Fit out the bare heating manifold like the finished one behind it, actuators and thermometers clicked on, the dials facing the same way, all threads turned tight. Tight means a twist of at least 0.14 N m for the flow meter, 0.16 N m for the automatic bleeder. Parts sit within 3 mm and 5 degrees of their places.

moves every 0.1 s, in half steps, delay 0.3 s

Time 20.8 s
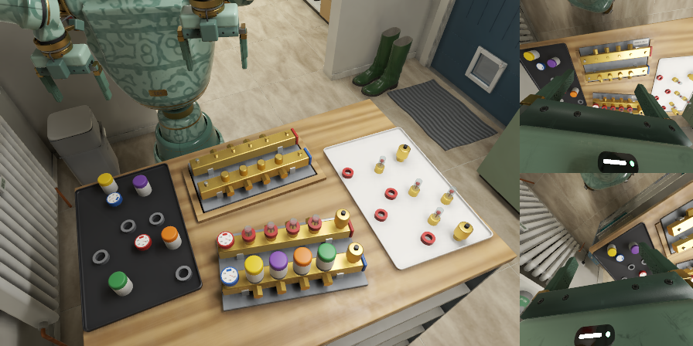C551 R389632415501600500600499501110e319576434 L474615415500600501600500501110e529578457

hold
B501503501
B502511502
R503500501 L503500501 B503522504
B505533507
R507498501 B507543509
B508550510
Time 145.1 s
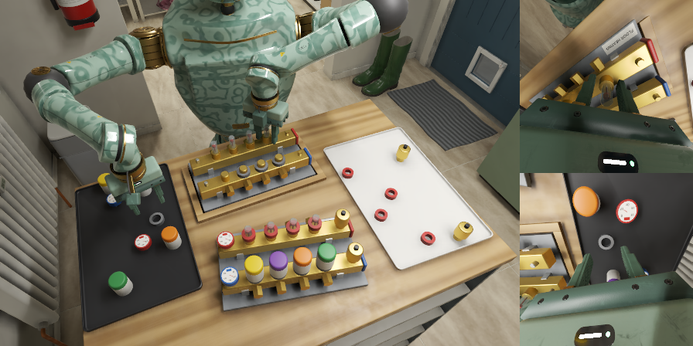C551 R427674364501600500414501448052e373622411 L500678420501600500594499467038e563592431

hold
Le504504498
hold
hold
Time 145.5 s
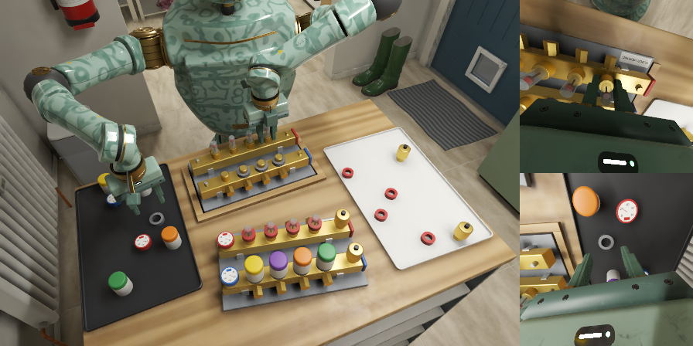C551 R427674364501600500414501448052e373622411 L500678420501600501593499537025e561587434

hold
L501500502500550500500
L501500502500598500500
L501500502500620500500
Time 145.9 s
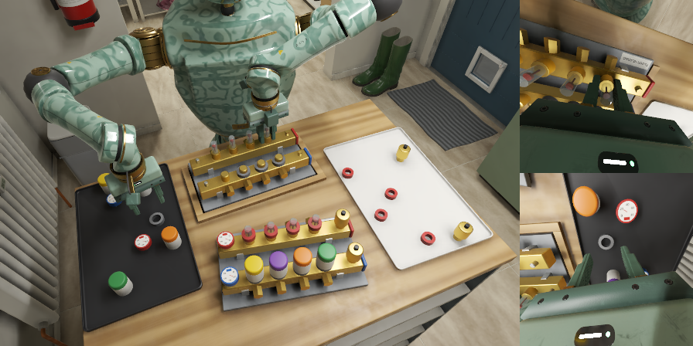C551 R427674364501600500414501448052e373622411 L500678420501600501591499541024e561588433

L499500503500622500500
L499500503500624500500
L499500503500622500500
L499500503500622500500
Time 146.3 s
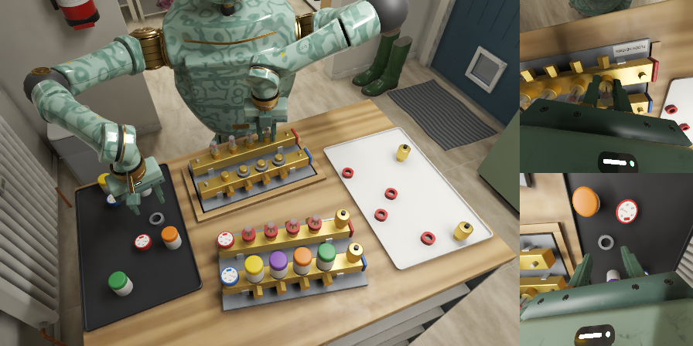C551 R427674363501600500414501448052e373622411 L500678420501600501599499487024e565595430

L499500503500622500500
L499500503500622500500
L499500503500620500500
L501500502500622500500
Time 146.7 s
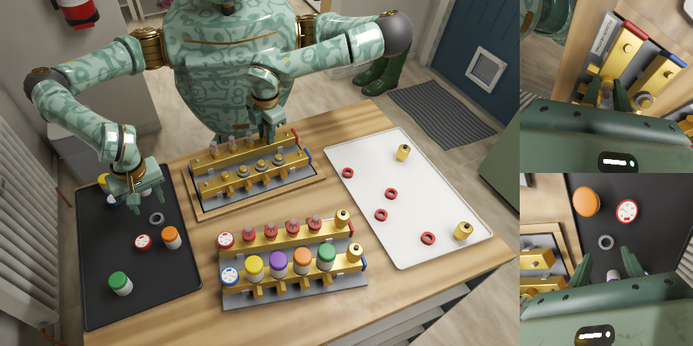C551 R427674363501600500414501448052e373622411 L500678420501600500552500414024e569606425

L501500502500622500500e504560485
L501500502500622500500
L501500502500620500500
L501500502500622500500
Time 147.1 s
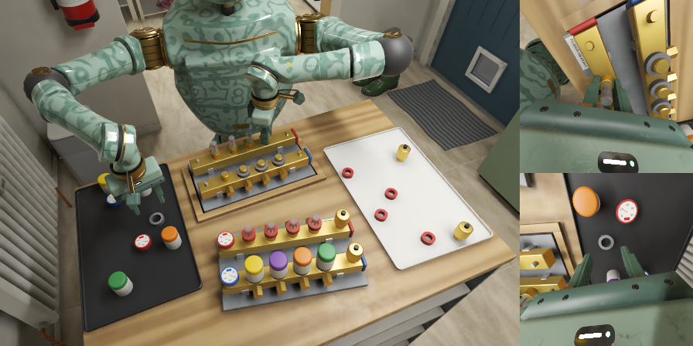C551 R427674363501600500414501448052e373622411 L500678420501600500477501403024e571616422

L501500502500622500500
L501500502500620500500e494554492
L501500502500620500500
L501500502500622500500
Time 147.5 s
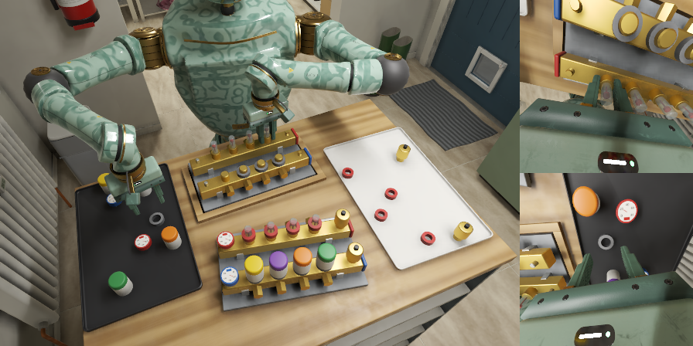C551 R427674363501600500414501448052e373622411 L500678420501600500405501468024e571628419

L501500502500622500500
L501500502500622500500e490532498
L501500502500614500514e495516498
L501500502500572500500
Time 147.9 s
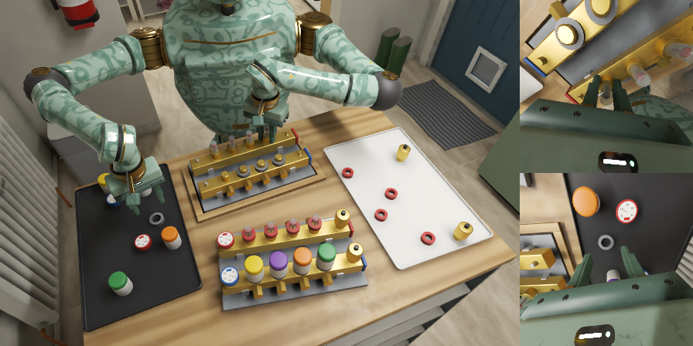C551 R427674363501600500414501448052e373622411 L500678420501600500410501543024e570638418

L501500502500526500500
hold
L498498501500492500500
L498498501500450500500
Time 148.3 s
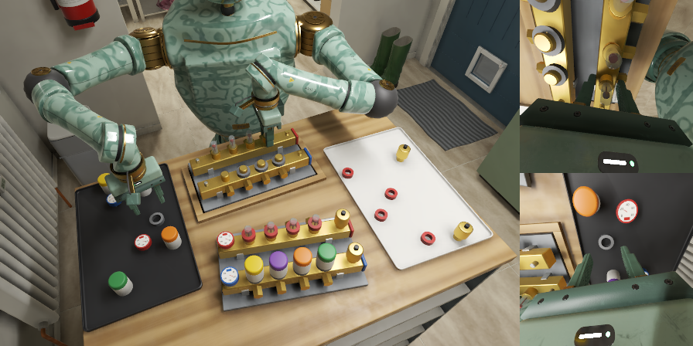C551 R427674364501600500414501448052e373622411 L500678420501600500474500597038e569643417

L501498502500406500500
L501498502500382500500
L501498502500378500500e508452507
L500500500500378500500
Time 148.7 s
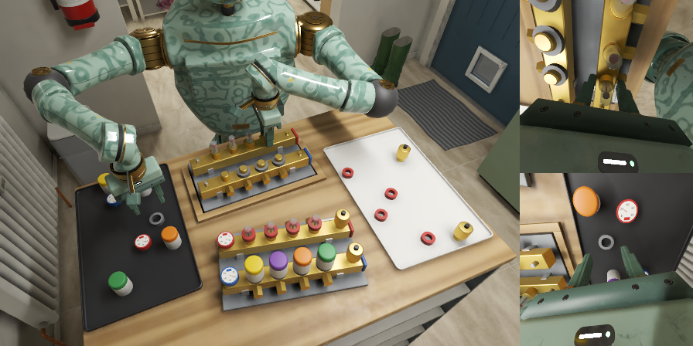C551 R427674363501600500414501448052e373622411 L500678419501600500462500593038e569641417

L499500503500380500500
L499498503500380500500
L498498501498380501500
L500498500498378501500
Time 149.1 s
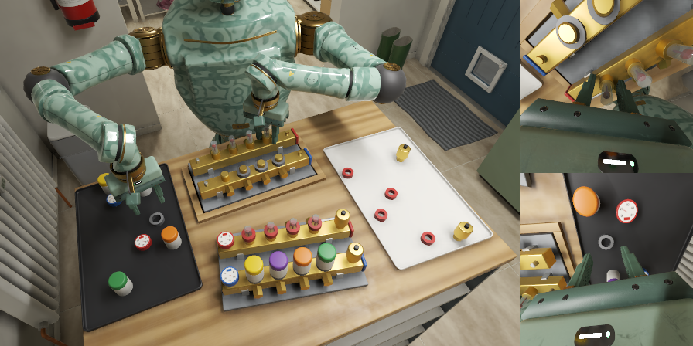C551 R427674363501600500414501448052e373622411 L500678420501600501405501531038e571631419

L501498502500378500500
L501498502500380500500
L500498500500380500500e492456511
L500498500500380500500
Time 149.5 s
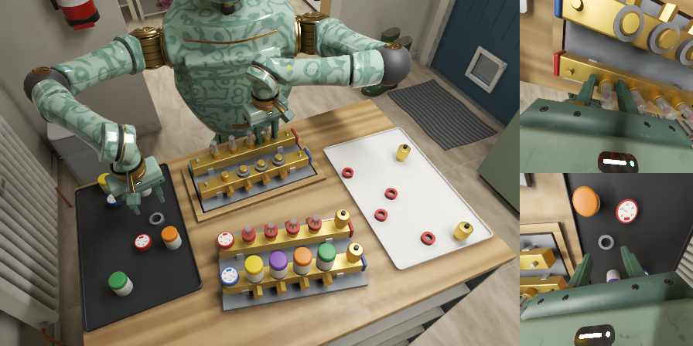C551 R427674363501600500414501448052e373622411 L500678420501600500416501445038e571619421

L500500500501378502500
L500498500500378500500
L499498503500378500500
L499498503500380500500
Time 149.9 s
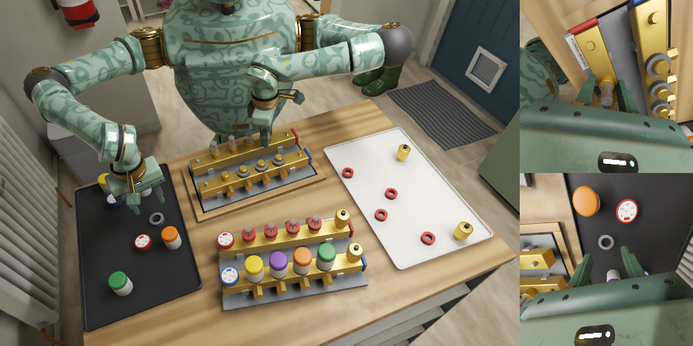C551 R427674363501600500414501448052e373622411 L500678420501600500489500401038e570609424

L501500502498380501500
L502498499498378501500
L501498502500380500500
L501498502501380502500e479464521
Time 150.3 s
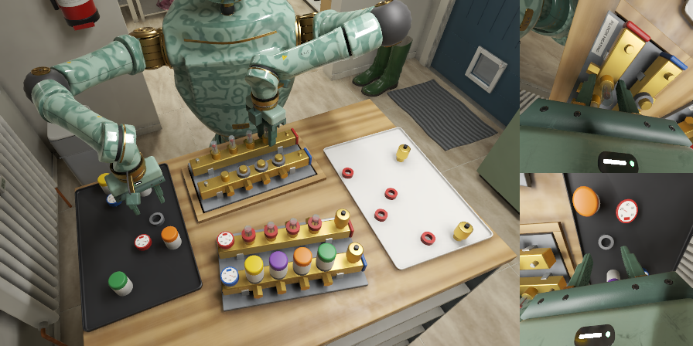C551 R427674364501600500414501448052e373622411 L500678420501600501571500429038e566598428

L501498502500386500462e488480512
L500498500500428500500
L500500500500474500500
hold
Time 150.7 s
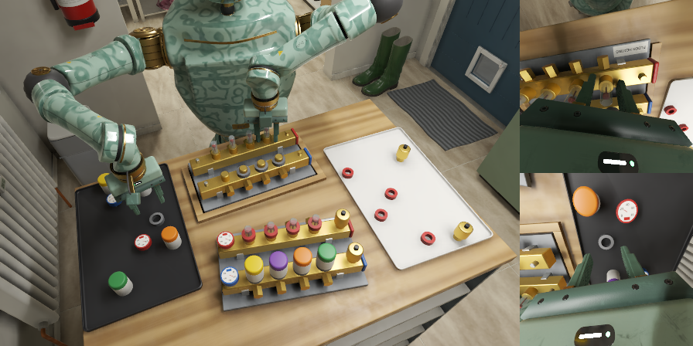C551 R427674364501600500414501448052e373622411 L500678420501600501599499510038e561588433

hold
hold
L500500500500548500500
L500500500500598500500
L500500500500618500500
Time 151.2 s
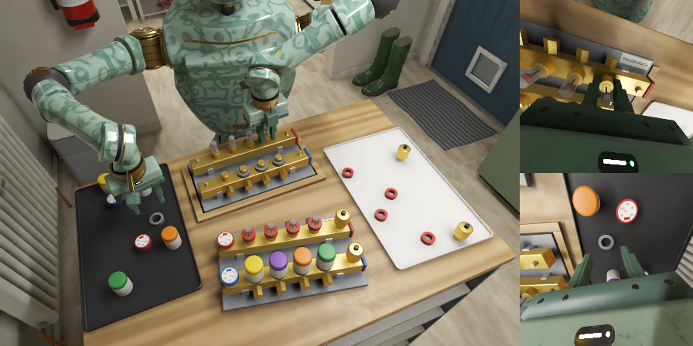C551 R427674364501600500414501448052e373622411 L500678420501600501591499541024e560587434

L500500500500620500500
L500500500500620500500
L498500501500620500500
L498500501500620500500
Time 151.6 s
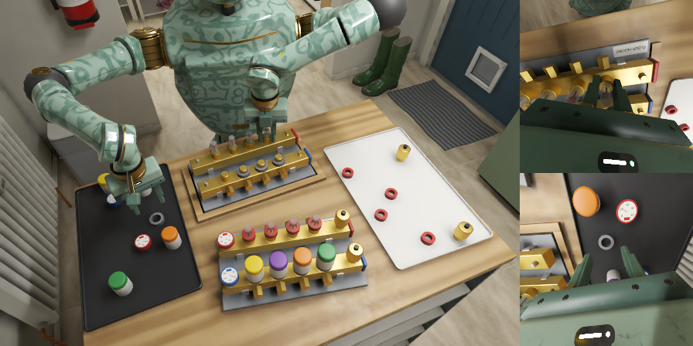C551 R427674363501600500414501448052e373622411 L500678420501600501599499487024e564594430

L499500503500620500500
L499500503500620500500
L499500503500620500500
L499500503500620500500
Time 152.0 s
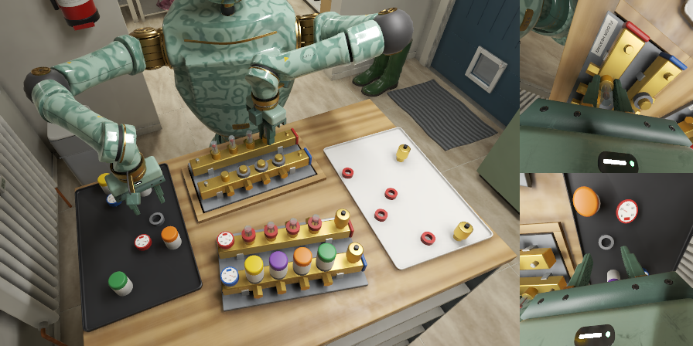C551 R427674363501600500414501448052e373622411 L500678420501600500554500416024e569605425

L499500503500620500500
L499500503500620500500
L499500503500618500500e500558487
L499500503500618500500
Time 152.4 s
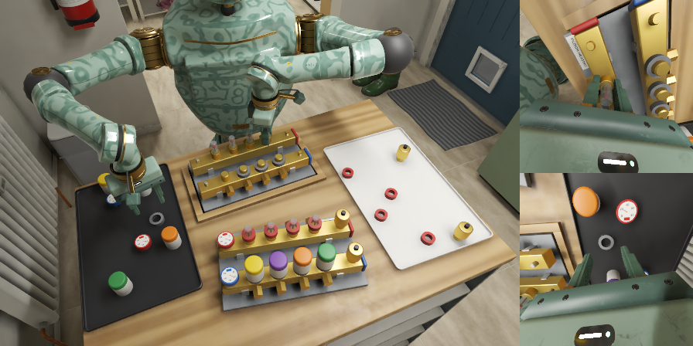C551 R427674363501600500414501448052e373622411 L500678420501600500469500405024e571615422

L500500504500620500500
L500500504500620500500
L502500504502620499500
L502500504500618500500e490554494
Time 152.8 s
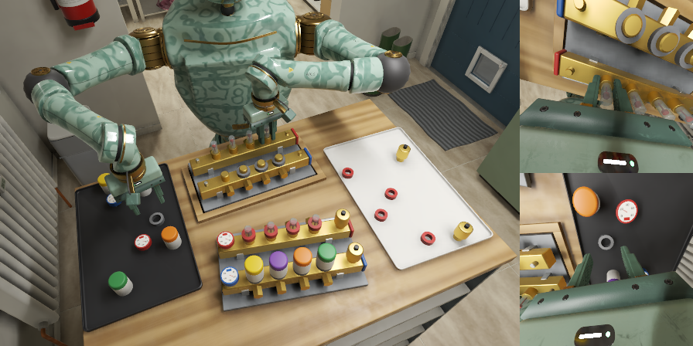C551 R427674363501600500414501448052e373622411 L500678419501600500407501462024e571626419

L502500504500614500500
L501500502500592500500
L501500502500568500500
L501498502500554500500
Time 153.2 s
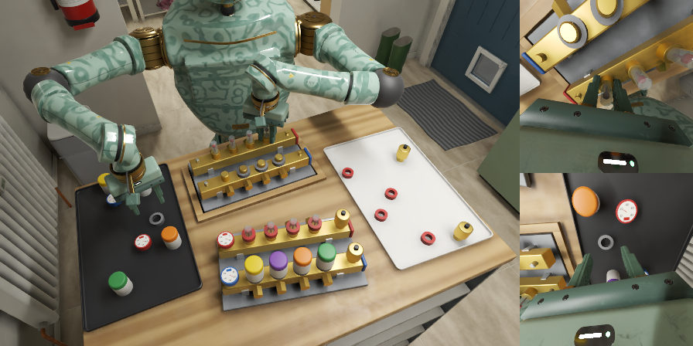C551 R427674363501600500414501448052e373622411 L500678419501600500412501547024e570637418

L501498502500550500500e497504499
L500500500500486500500e500496500
hold
hold
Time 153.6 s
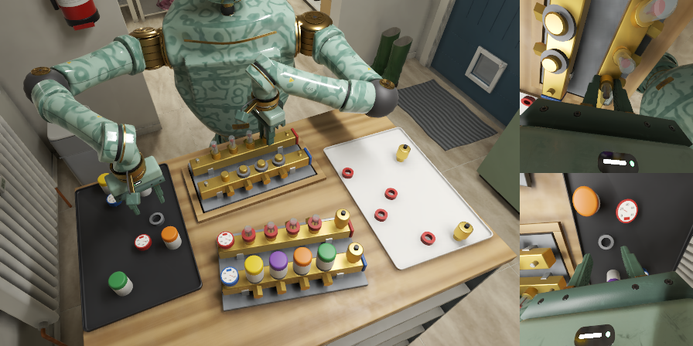C551 R427674364501600500414501448052e373622411 L500678419501600500449500586024e569643417

hold
hold
L500500500500508500500
L500500500500516500500
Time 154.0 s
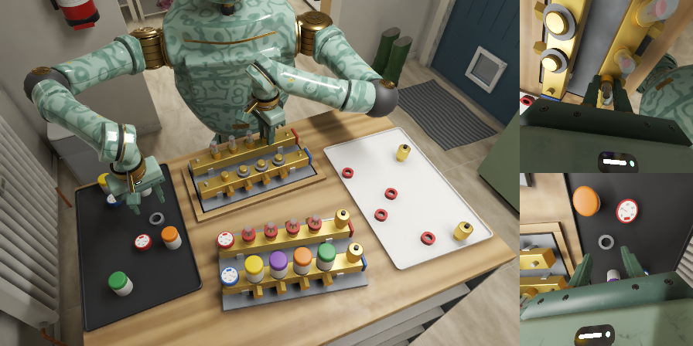C551 R427674364501600500414501448052e373622411 L500678419501600500444500583024e569642417

L500500500500514500500
hold
hold
R501516502
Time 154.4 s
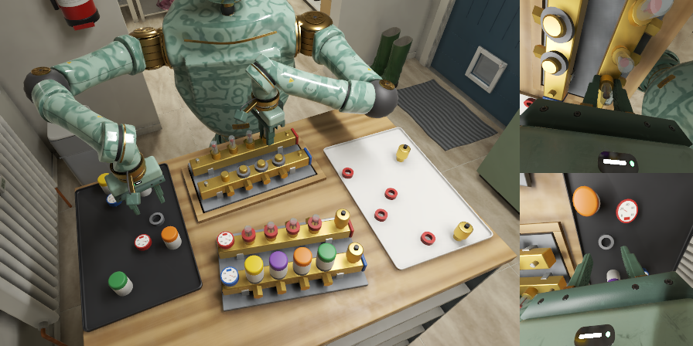C551 R427674364501600500414501448052e373622411 L500678419501600500450500586024e569643417

R501538502 L501498502500500500511
R500556500
R500560500
R501550502498500501500
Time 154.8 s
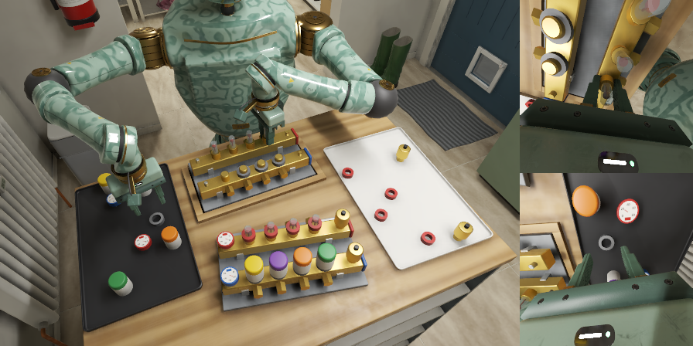C551 R427676364501600500414501448052e373623411 L500678419501600500450500587024e568643417

R499536503
R499522503
R501512502
hold
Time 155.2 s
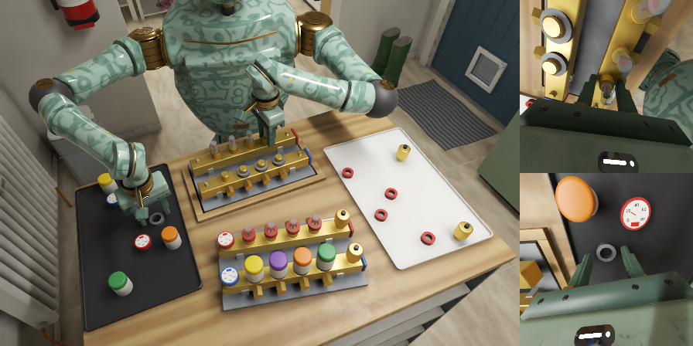C551 R427688363500600500414500448052e373629410 L500678419501600501450500587035e569643417

hold
R500498500500500500460
R498498501500500500460
R499500503500500500460
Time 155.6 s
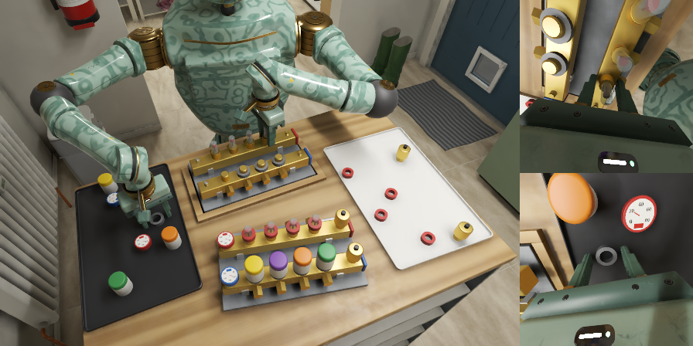C551 R427690363500600500414500448052e372631410 L500678419501600501450500587035e569643417

R501500502500500500490
R501500502500500500490
R500500500500500500490
hold
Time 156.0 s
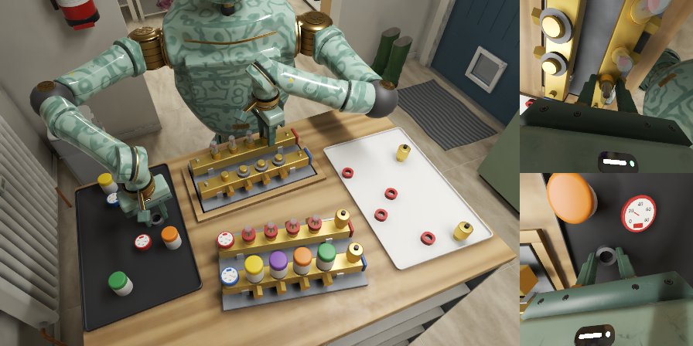C551 R427690364500600500414500448034e372631410 L500678419501600501450500587035e569643417

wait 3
R504482505500496500500 L500482500
R512462507500490500500 L500460500
R532442516500482500500 L499432503e505426502
R552432526500474500500 L504414503500498500500e509408509
R576432539500462500500 L524408500500482500500
